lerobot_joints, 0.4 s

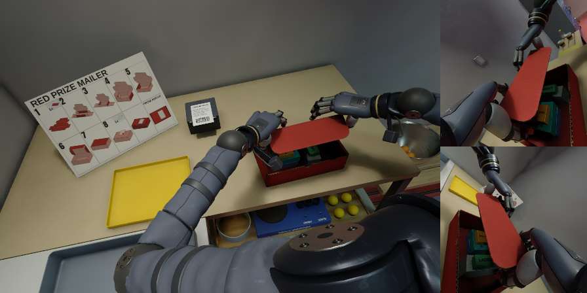R joints 24 42 -45 113 33 -36 6, 525 -85 146, 39 22 -90, 60 67 43, 72, tips 16 5 125, 21 93 126, 4 91 125, -12 89 122, -27 90 109. L joints 35 45 -55 105 59 -28 -14, 541 81 147, 34 -29 -89, -47 77 -43, 74, tips 16 -3 125, 23 -92 125, 6 -92 125, -10 -40 68, -21 -39 60. Torso joints 781. Base. Camera 39 307 739, 66 -9 -75, -27 -95 -13
{"right_j1.pos": 23.6, "right_j2.pos": 41.6, "right_j3.pos": -45.3, "right_j4.pos": 113.1, "right_j5.pos": 33.1, "right_j6.pos": -35.8, "right_j7.pos": 6.0, "right_grip.pos": 75, "right_thumb_x.pos": 15.8, "right_thumb_y.pos": 4.6, "right_thumb_z.pos": 124.9, "right_index_x.pos": 20.7, "right_index_y.pos": 92.5, "right_index_z.pos": 125.8, "right_middle_x.pos": 4.0, "right_middle_y.pos": 90.6, "right_middle_z.pos": 125.0, "right_ring_x.pos": -12.3, "right_ring_y.pos": 89.0, "right_ring_z.pos": 121.6, "right_little_x.pos": -27.1, "right_little_y.pos": 89.7, "right_little_z.pos": 109.0, "left_j1.pos": 35.1, "left_j2.pos": 45.0, "left_j3.pos": -55.3, "left_j4.pos": 105.2, "left_j5.pos": 58.9, "left_j6.pos": -27.8, "left_j7.pos": -14.5, "left_grip.pos": 77, "left_thumb_x.pos": 16.2, "left_thumb_y.pos": -2.7, "left_thumb_z.pos": 124.9, "left_index_x.pos": 23.2, "left_index_y.pos": -92.4, "left_index_z.pos": 125.1, "left_middle_x.pos": 6.5, "left_middle_y.pos": -91.8, "left_middle_z.pos": 125.1, "left_ring_x.pos": -10.2, "left_ring_y.pos": -40.3, "left_ring_z.pos": 67.5, "left_little_x.pos": -21.0, "left_little_y.pos": -39.0, "left_little_z.pos": 59.8, "t1.pos": 780.6, "forward.pos": 0.0, "left.pos": 0.0, "turn_left.pos": 0.0}

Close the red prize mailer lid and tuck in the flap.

{"right_j1.pos": 23.2, "right_j2.pos": 41.8, "right_j3.pos": -45.4, "right_j4.pos": 112.9, "right_j5.pos": 33.3, "right_j6.pos": -34.8, "right_j7.pos": 5.7, "right_grip.pos": 62, "right_thumb_x.pos": 15.1, "right_thumb_y.pos": 11.3, "right_thumb_z.pos": 124.1, "right_index_x.pos": 20.6, "right_index_y.pos": 86.7, "right_index_z.pos": 125.7, "right_middle_x.pos": 4.1, "right_middle_y.pos": 85.4, "right_middle_z.pos": 125.0, "right_ring_x.pos": -12.3, "right_ring_y.pos": 83.6, "right_ring_z.pos": 121.6, "right_little_x.pos": -27.1, "right_little_y.pos": 85.3, "right_little_z.pos": 109.1, "left_j1.pos": 35.0, "left_j2.pos": 45.2, "left_j3.pos": -55.7, "left_j4.pos": 104.9, "left_j5.pos": 59.8, "left_j6.pos": -26.9, "left_j7.pos": -15.5, "left_grip.pos": 75, "left_thumb_x.pos": 16.4, "left_thumb_y.pos": -3.8, "left_thumb_z.pos": 124.7, "left_index_x.pos": 24.3, "left_index_y.pos": -90.6, "left_index_z.pos": 126.1, "left_middle_x.pos": 6.4, "left_middle_y.pos": -91.9, "left_middle_z.pos": 125.1, "left_ring_x.pos": -10.2, "left_ring_y.pos": -40.4, "left_ring_z.pos": 66.2, "left_little_x.pos": -21.4, "left_little_y.pos": -39.1, "left_little_z.pos": 59.1, "t1.pos": 780.6, "forward.pos": -0.2, "left.pos": 0.0, "turn_left.pos": 0.0}
